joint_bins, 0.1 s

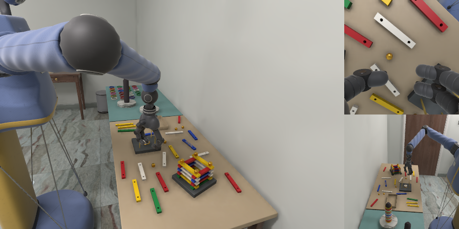R joints 110 60 -124 123 -71 -1 30, 601 -376 112, 0 1 -100, -50 87 1, 41, tips 0 -32 158, 15 31 161, -15 31 160. Torso joints 683. Base. Camera 355 -1170 644, 38 84 -40, 92 -39 5

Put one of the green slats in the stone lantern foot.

130 135 124 125 127 127 102 68 128 128 128 128 128 128 128 128 128 128 128 128 128
